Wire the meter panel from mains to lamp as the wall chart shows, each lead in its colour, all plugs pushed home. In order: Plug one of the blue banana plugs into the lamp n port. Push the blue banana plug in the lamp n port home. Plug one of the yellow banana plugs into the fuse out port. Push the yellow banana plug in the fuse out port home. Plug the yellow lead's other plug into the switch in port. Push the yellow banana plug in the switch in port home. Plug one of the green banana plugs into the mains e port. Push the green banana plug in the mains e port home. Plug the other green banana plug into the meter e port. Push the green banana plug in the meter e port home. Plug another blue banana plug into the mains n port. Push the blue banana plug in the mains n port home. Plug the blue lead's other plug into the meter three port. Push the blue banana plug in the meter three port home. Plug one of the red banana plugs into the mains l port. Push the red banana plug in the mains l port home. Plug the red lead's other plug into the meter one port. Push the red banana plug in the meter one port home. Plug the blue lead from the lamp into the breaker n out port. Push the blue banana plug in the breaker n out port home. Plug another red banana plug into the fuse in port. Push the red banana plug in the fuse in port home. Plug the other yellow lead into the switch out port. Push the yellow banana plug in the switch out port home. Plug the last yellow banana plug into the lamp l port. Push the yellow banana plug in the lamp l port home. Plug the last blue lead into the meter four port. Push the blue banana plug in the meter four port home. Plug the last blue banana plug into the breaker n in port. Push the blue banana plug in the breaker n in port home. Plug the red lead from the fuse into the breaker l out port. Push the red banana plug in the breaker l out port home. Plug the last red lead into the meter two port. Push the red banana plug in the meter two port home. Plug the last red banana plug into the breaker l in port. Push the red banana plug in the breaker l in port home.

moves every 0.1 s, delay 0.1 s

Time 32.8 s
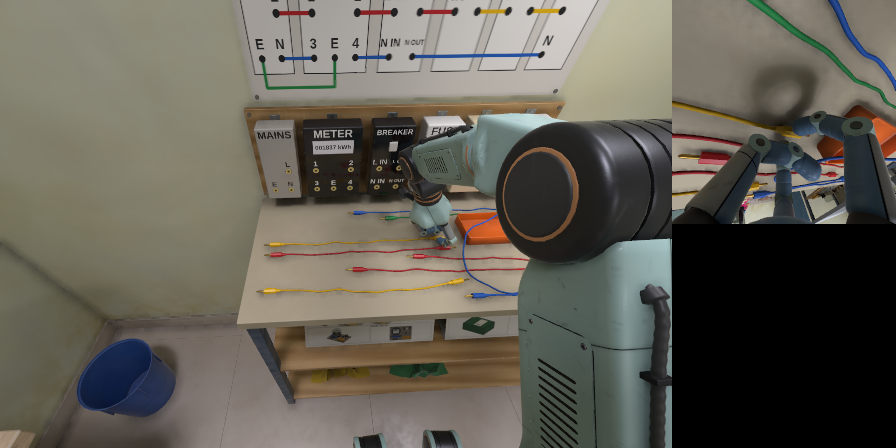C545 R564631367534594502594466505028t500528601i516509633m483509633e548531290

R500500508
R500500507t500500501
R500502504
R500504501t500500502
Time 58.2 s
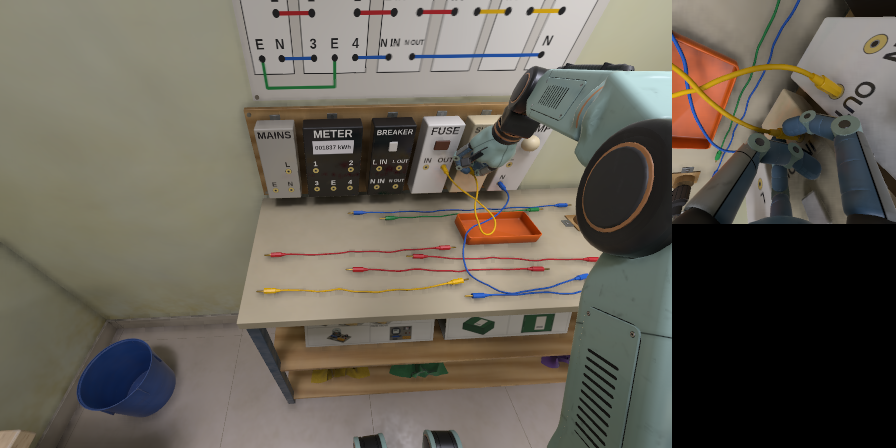C545 R586599396498591541494459591018t500528603i512501632m489500631e564530288

hold
hold
hold
hold
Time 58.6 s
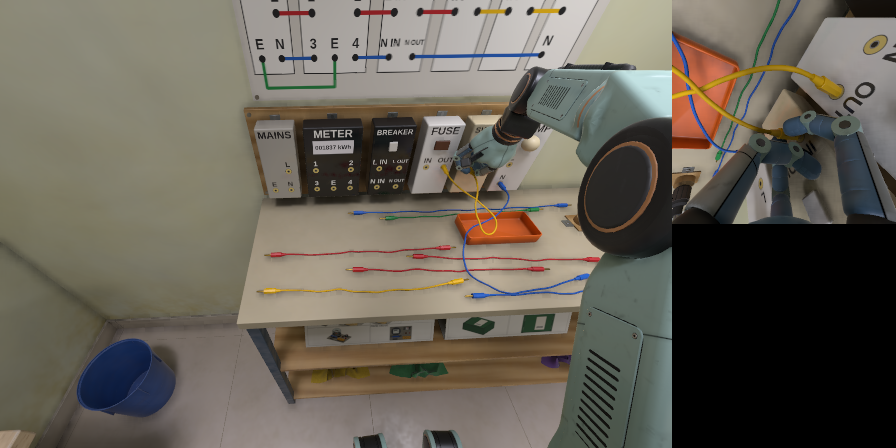C545 R586599396498591541494459591018t500528603i512501632m489500632e564529288

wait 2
Ri512508505m487508506
Ri513512508m488513508
R500500500i512514508m488515508
Ri500504505m499505505
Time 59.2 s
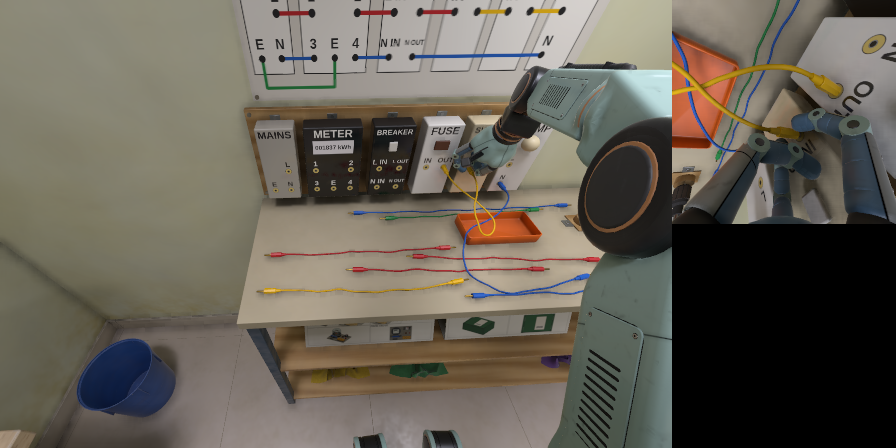C545 R586599396498591541495459591035t500528603i522512639m479511638e564529287

Rt500500498i492496502m508497502
Ri493495502m508496502
Ri494495502m507495502
Ri499499503m503498503
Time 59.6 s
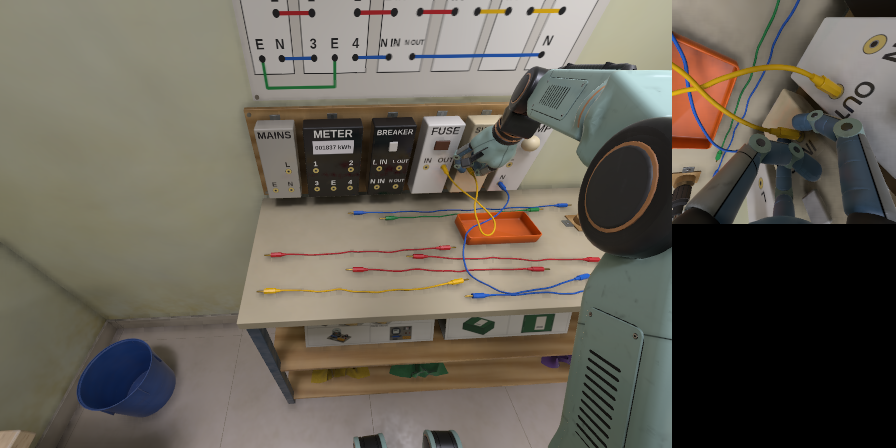C545 R586599396498591541495459591025t500528601i516508642m486508642e564529287

Ri501501503m499501503
Ri502502503m497502503
Rt500500501
Rt500500502m498501502
R500500499
R500498494
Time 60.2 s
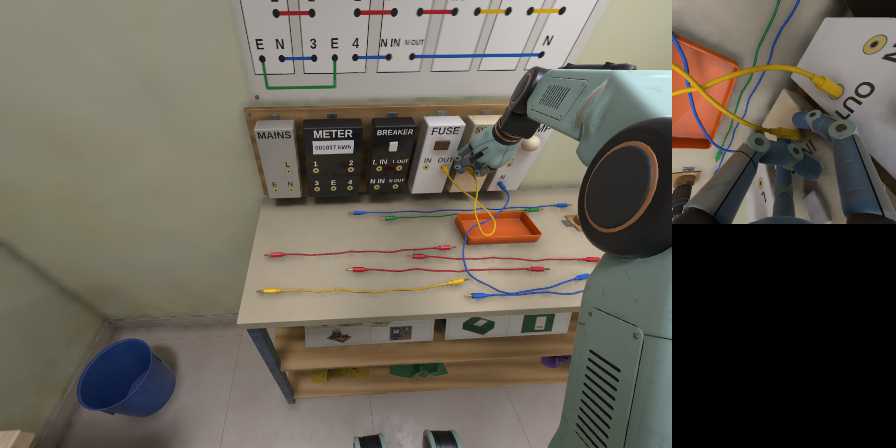C545 R586599396498591541495459591029t500529602i517510646m483509646e564529287

R501496489
R501496486
R501497487
R500498492
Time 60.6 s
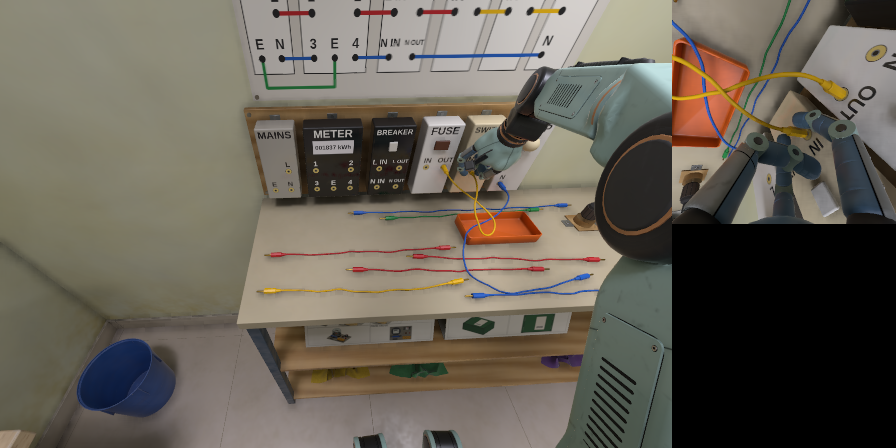C545 R587598391498591541495459591029t500529603i517510646m483509647e563526284

R500499498
hold
R500500500500501500500
hold
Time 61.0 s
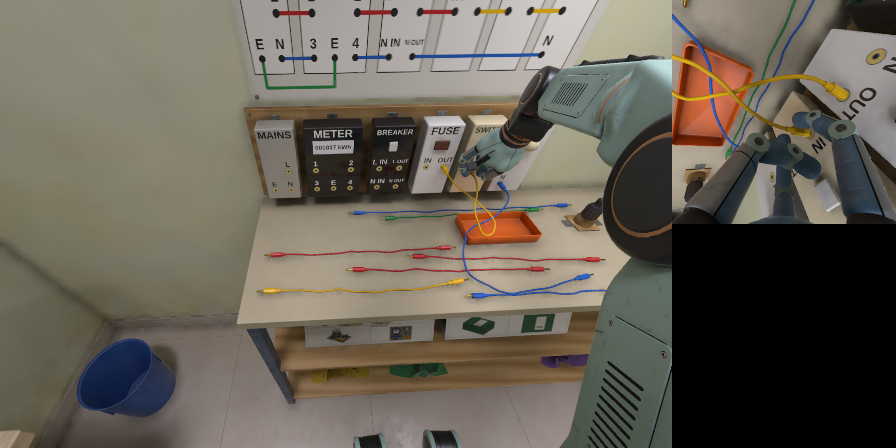C545 R587598390498591541495459591029t500528603i517510646m483509647e563525282

hold
Ri492496501m508496500
Ri484491491m516491491
Ri484491491m516491491
Ri484491490m516491490
